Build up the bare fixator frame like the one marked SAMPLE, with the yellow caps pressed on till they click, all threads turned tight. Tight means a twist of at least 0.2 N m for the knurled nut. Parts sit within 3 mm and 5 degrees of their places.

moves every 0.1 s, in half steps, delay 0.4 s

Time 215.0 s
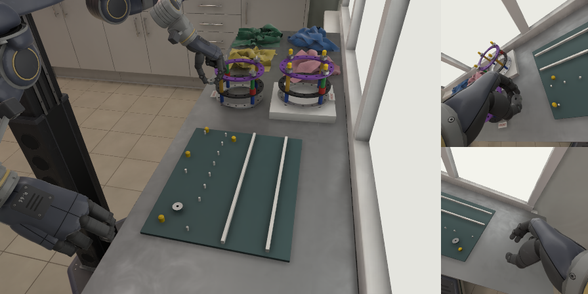C538 R443601332511594533594500467032t515523625i524570626m507570625r490540566l479539560e364607351 L485617490500600500400500498018t514470624i524437625m506437625r490458556l478459551e458565569

L510510548e449500513
L506520524500498500500
L501520508
hold
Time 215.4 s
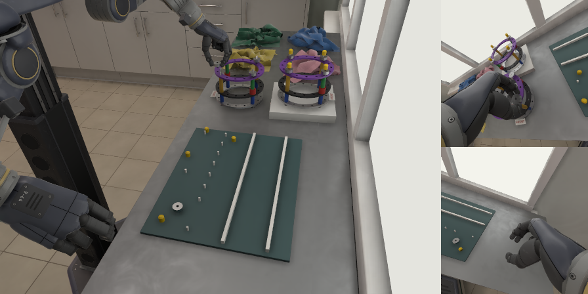C538 R442601333511594533594500467032t515523625i524570626m507570625r490540566l479539560e364607351 L490613511500600500400500496018t514470624i524437625m506437625r490458556l478459551e432566583

hold
hold
hold
L498500501
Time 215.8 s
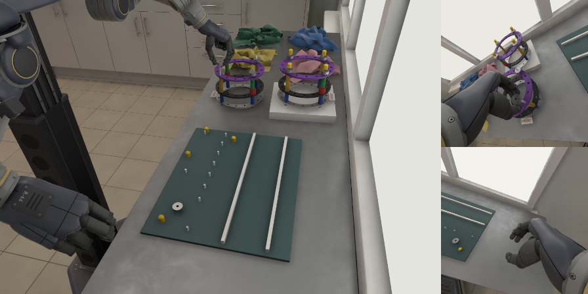C538 R443601333511594533594500467032t515523625i524570626m507570625r490540566l479539560e364607351 L492616517499600500400499494018t514470624i524437625m506437625r490458556l478459551e425567585

L498504501
L498508501
L498508501
L498506501
L498506501
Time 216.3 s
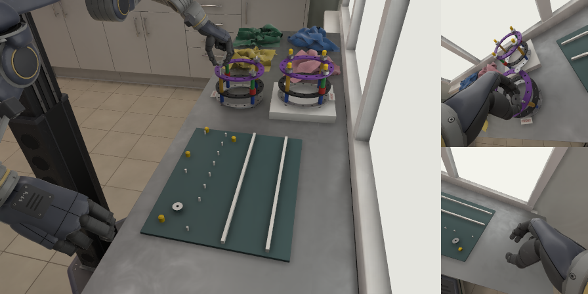C538 R443601333511594533594500467032t515523625i524570626m507570625r490540566l479539560e364607351 L492616517500600500400500494018t514470624i524437625m506437625r490458556l478459551e425567585

L498508501
L498510501
L498510501
L498508501
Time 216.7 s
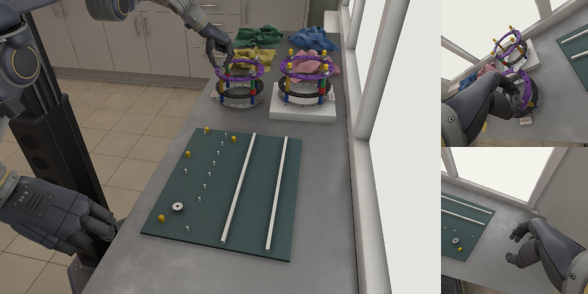C538 R443601333511594533594500467032t515523625i524570626m507570625r490540566l479539560e364607351 L492618517500600500400500494018t514470624i524437625m506437625r490458556l478459551e425568584

L496508502
L496510502
L498510501
L498510501
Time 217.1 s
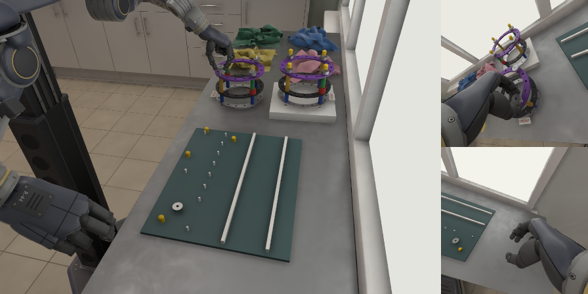C538 R443601333511594533594500467032t515523625i524570626m507570625r490540566l479539560e364607351 L492620517500600500400500494018t514470624i524437625m506437625r490458556l478459551e425570584

L498508501
L498504501
hold
hold
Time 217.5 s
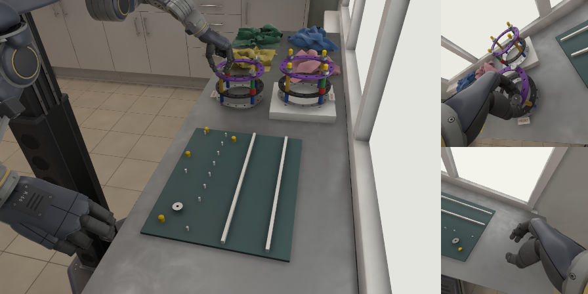C538 R443601333511594533594500467032t515523625i524570626m507570625r490540566l479539560e364607351 L492622517500600500400500494018t514470624i524437625m506437625r490458556l478459551e424571584

hold
hold
hold
L497498499
hold
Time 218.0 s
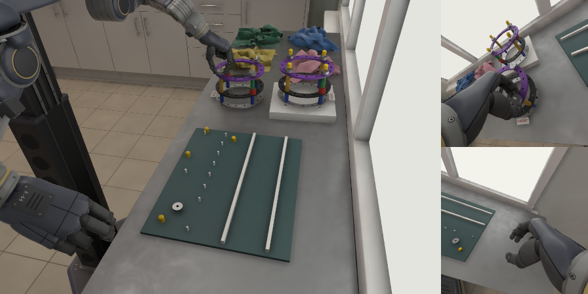C538 R443601333511594533594500467032t515523625i524570626m507570625r490540566l479539560e364607351 L492624517500600500400500494018t514470624i524437625m506437625r490458556l478459551e424572584

hold
Lt501495499i499503499m500503499
Lt501500500i500500501m500501500
Lt500502500i500498500m500498500
Lt500503500i500497500m500497500
Lt500503500i500496500m500496500
Lt500506500i500493500m500492500r500501502l500501501
Lt501505500i500494500r500503503l501503503
Lr500501506l501502505
Lm501499500r500501504
Lr500500503
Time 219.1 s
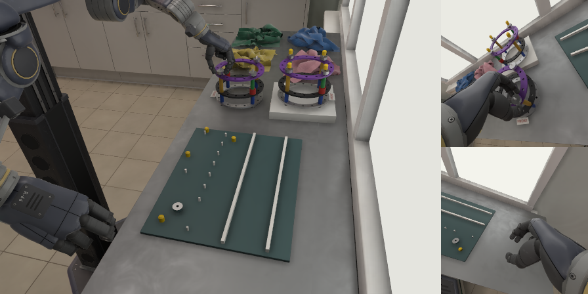C538 R443601333511594533594500467032t515523625i524570626m507570625r490540566l479539560e364607351 L491624517500600500400500494026t514474624i524433626m506433626r490458556l478459551e424572584

L498498501r500500502l500500502
L498496501r500500502
L498486501r500500502l500500502
L498472501r500500502
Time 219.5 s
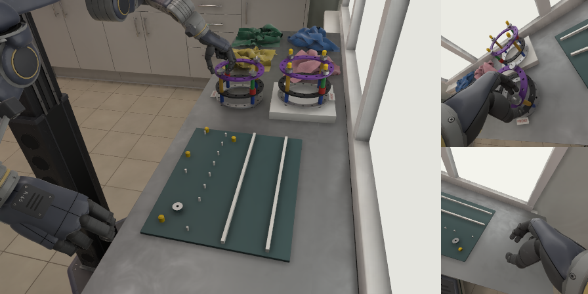C538 R443601333511594533594500467032t515523625i524570626m507570625r490540566l479539560e364607351 L492624517500600500400500494036t515478624i524428626m506427626r490460562l479461556e424572584

L495454493r500500502l501500502e512470502
L493438479e530458498
L489450455l500500501e558464488
L483484425e596478470
L479510405500502500500e622494450
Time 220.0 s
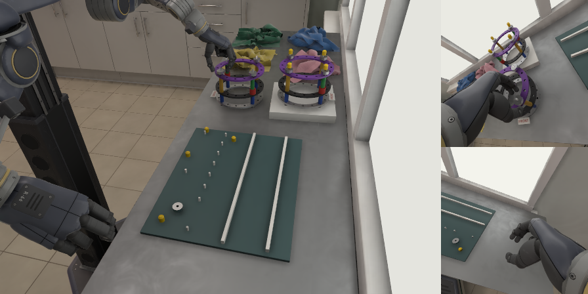C538 R443601333511594533594500467032t515523625i524570626m507570625r490540566l479539560e364607351 L492621517500600500400500494036t515478624i524428626m507427626r490460564l478461558e425571584

L479520400e631502429
L478522401e628504413
L476520402
L476520402
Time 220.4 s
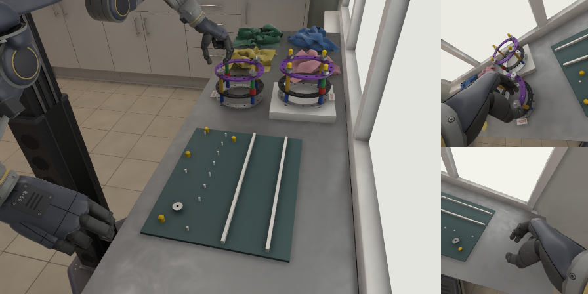C538 R442601333511594533594500467032t515523625i524570626m507570625r490540566l479539560e364607351 L489612507500600500400500494036t515478624i524428626m507427626r490460566l479461559e438563581

L476522402500502500500
L478522401e571516376
L478522401e556510376
L478522401e542492374
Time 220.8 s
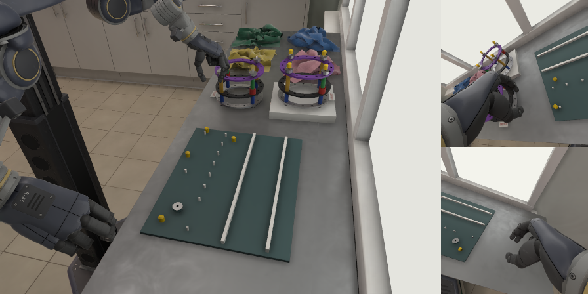C538 R443601332511594533594500467032t515523625i524570626m507570625r490540566l479539560e364607351 L485616485500600500400500495036t515478624i524428626m507427626r490460566l478461559e465565562

L476522402499502498500e529490379
L476520402e515504383
L476522404498502501500e503514390
L476522404e496516398
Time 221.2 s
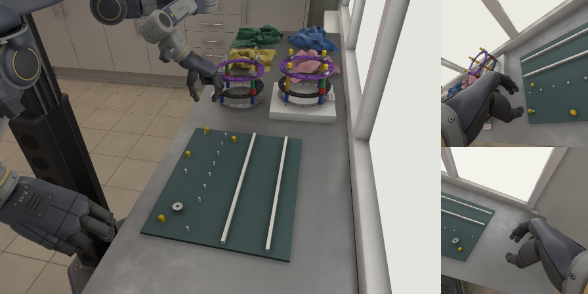C538 R443601332511594533594500467032t515523625i524570626m507570625r490540566l479539560e364607351 L480621463500600500400500496036t515478624i524428626m507427626r490460566l478461559e481568535

L478520403e485518398
L478520403e478520401
L476522404500502500500e474512407
L477522405e466514410
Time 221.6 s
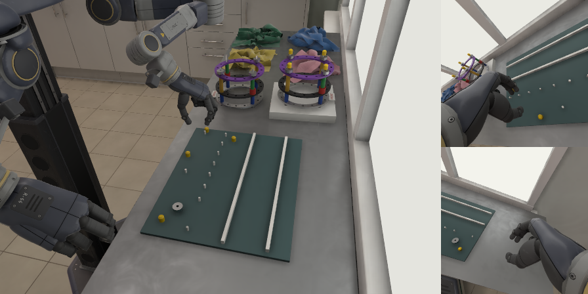C538 R442601332511594533594500467032t515523625i524570626m507570625r490540566l479539560e364607351 L475627441500600500400500497036t515478624i524428626m507427626r490460566l478461559e485569508

L477520405497502499500e462510416
L478520407e454512417
L480518411e450512423
L483522425e454508437
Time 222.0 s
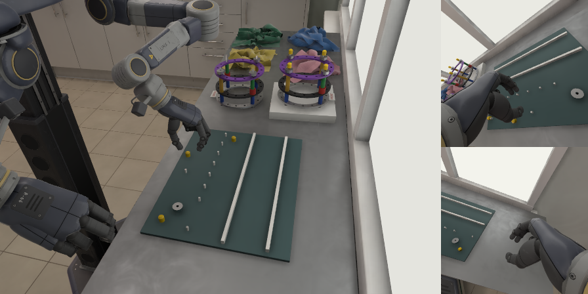C538 R443601332511594533594500467032t515523625i524570626m507570625r490540566l479539560e364607351 L471632418500600501400500497036t515478624i524428626m507427626r490460566l478461559e480572486

L487530445
L492532466499502498500
L496530486
L499522498
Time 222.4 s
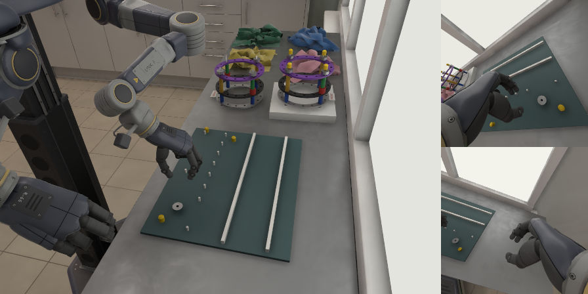C538 R443601332511594533594500467032t515523625i524570626m507570625r490540566l479539560e364607351 L466636397500600500400500498036t515478624i524428626m507427626r490460566l478461559e470574468

L499508503498500501500
hold
hold
L499498503
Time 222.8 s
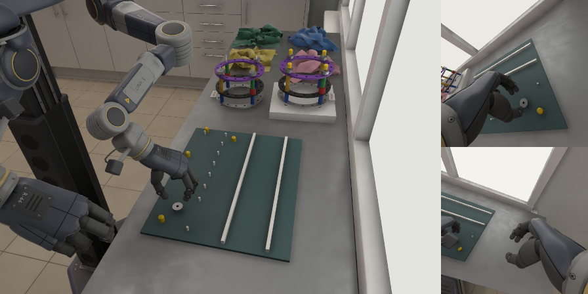C538 R443601332511594533594500467032t515523625i524570626m507570625r490540566l479539560e364607351 L464643388501600501400501499036t515478624i524428626m507427626r490460566l478461559e464578460

hold
hold
L500498504
hold
L500498504
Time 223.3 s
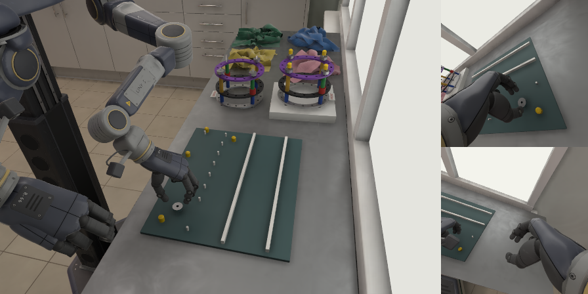C538 R443601332511594533594500467032t515523625i524570626m507570625r490540566l479539560e364607351 L464645388500600500400500499036t515478624i524428626m507427626r490460566l478461559e464578460

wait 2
L497520503
L495538504
L495540504
L497530503
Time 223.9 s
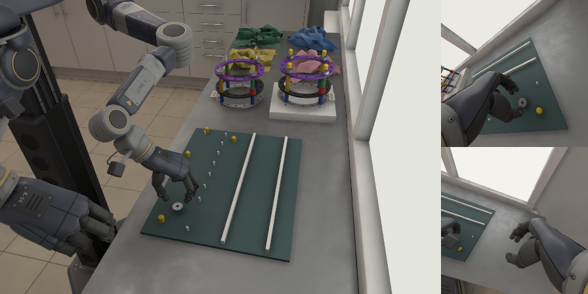C538 R443601332511594533594500467032t515523625i524570626m507570625r490540566l479539560e364607351 L464644388500600500400500499036t515478624i524428626m507427626r490460566l478461559e464578461

L499516503
hold
hold
Lt500496501i500505500m500505500
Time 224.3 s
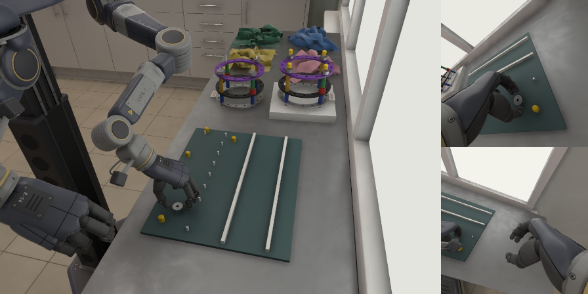C538 R443601332511594533594500467032t515523625i524570626m507570625r490540566l479539560e364607351 L464652389500600500400500499036t515478624i524428626m507427626r490460566l478461559e463582461

Li500506500m500506500
Lt500495500i500506500m500506500
Lt500494500i500506500m500506500
Lt500494500i500506500m500506500
Lt500495500i500506500m500506500
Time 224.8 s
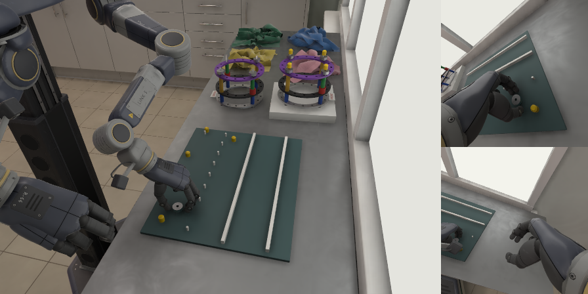C538 R443601332511594533594500467032t515523625i524570626m507570625r490540566l479539560e364607351 L464653389500600500400500499032t515477625i524430626m507430626r490460566l478461559e462583461

Lt500497499i500502499m500502499
L497500503t501492498i499503499m499503498r500500499l501500499
Lt501487496i499504498m499504497r500500497l501500497
Lt501487496i499505498m499506497
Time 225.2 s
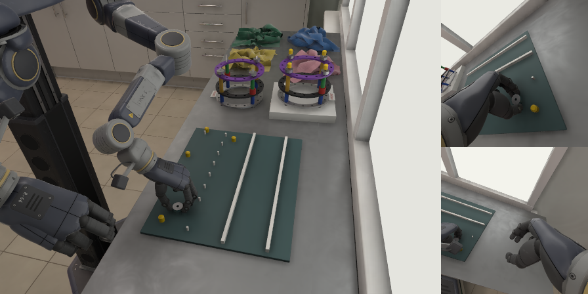C538 R443601332511594533594500467032t515523625i524570626m507570625r490540566l479539560e364607351 L464653389500600500400500499021t515472625i524437626m507436626r490460566l478461559e462583461

L499496503t501487496i499507498m500507498r500500497l501500497
L499476503t501488497r500500497l501499497e504482498
L500452504e508472499
L503428512r500500497l500500498e518462506
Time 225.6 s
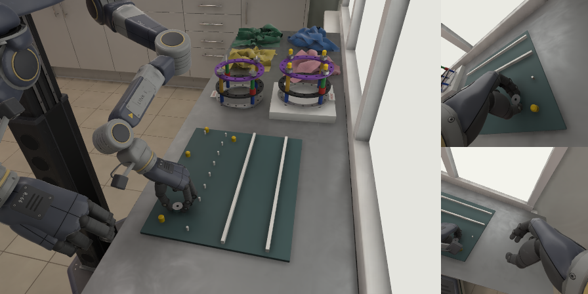C538 R443601332511594533594500467032t515523625i524570626m507570625r490540566l479539560e364607351 L464653389500600500400500499019t515471625i524438626m506436625r490460564l479461558e462583461

L502416525500498500500r500500497l500500498
L510428554
L516450584500498500500
L521466602500496500500r499499498l500499499e553482580
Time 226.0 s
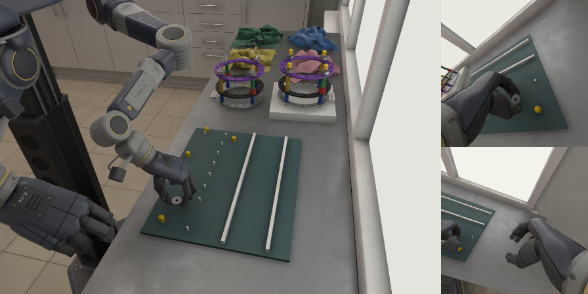C538 R443601332511594533594500467032t515523625i524570626m507570625r490540566l479539560e364607351 L464646389500600500400500499019t515471624i524438625m506437626r490460561l480460554e464580461

L521474606e545486581
L519478607501498502500e539490588
L518478605501498502500e534484590
L520476604502498499500r500498499l500499499e530458592
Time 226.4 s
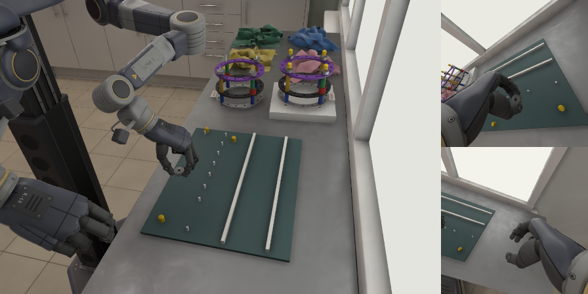C538 R443601332511594533594500467032t515523625i524570626m507570625r490540566l479539560e364607351 L467632403500600499400500498019t515471625i524438625m506437626r491460558l479460552e472574470

L520476604502496499500e521458591
L520476604e515470602
L519478607501498502500e505478609
L519478607501498502500e495478617
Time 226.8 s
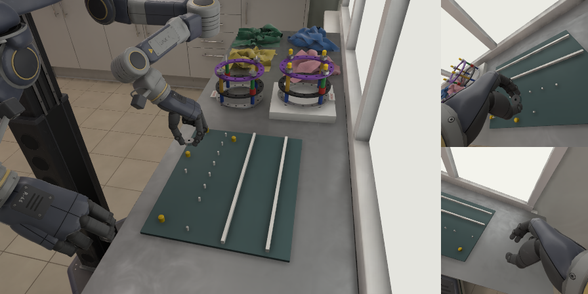C538 R443601332511594533594500467032t515523625i524570626m507570625r490540566l479539560e364607351 L472627425500600499400500496019t515471625i524438625m506437626r490459557l479459552e482570490

L520476604500496500500e485478619
L520476604e471478621
L520474604502498499500e458480626
L520476604e442480629
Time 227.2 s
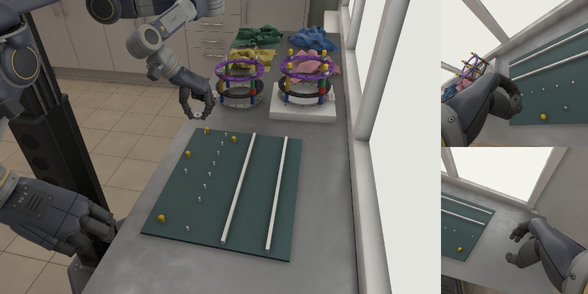C538 R443601332511594533594500467032t515523625i524570626m507570625r490540566l479539560e364606351 L477622448500600499400500494019t515471625i524438625m506437626r490458556l478458551e485563513

L520476604500496500500e425480625
L519478607e405484620
L519480607e390504614
L521482606502498499500e381516603
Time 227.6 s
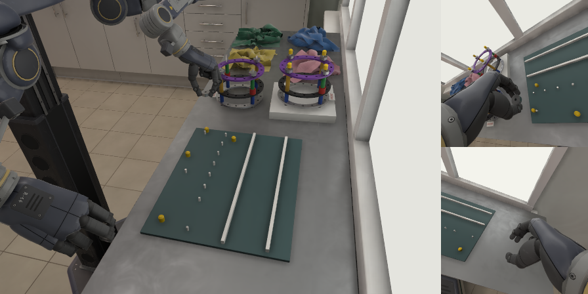C538 R443601332511594533594500467032t515523625i524570626m507570625r490540566l479539560e364607351 L482617471500600500400500492019t515471625i524438625m506437626r490458556l478458551e479558540

L522486608502496499500e372514587
L519492607500496500500e368510567
L521496606e370510551
L522498608500498500500e378508534
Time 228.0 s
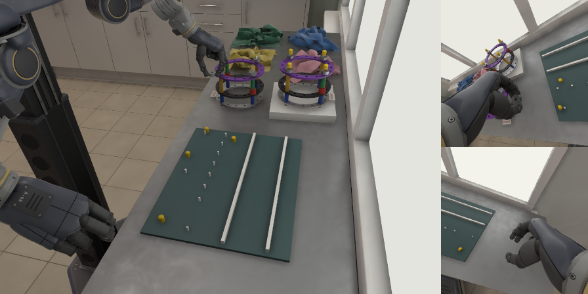C538 R443601332511594533594500467032t515523625i524570626m507570625r490540566l479539560e364607351 L486612494500600500400500490019t515471625i524438625m506437626r490458556l478458551e459556568

L520498609502496499500
L520500602
L519502596500498500500
L515508581500498500500e450508500
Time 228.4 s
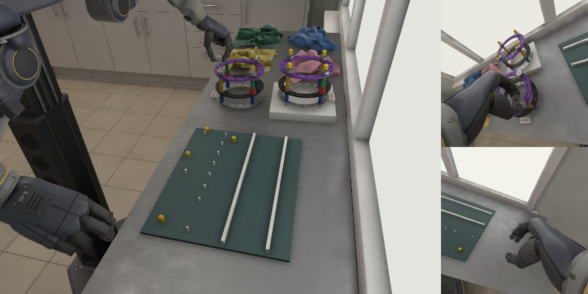C538 R443601333511594533594500467032t515523625i524570626m507570625r490540566l479539560e364607351 L492611517500600500401500488019t515471625i524438625m506437626r490458556l478458551e430558583

L509514561
L504522535
L501524513500498500500
L499516503
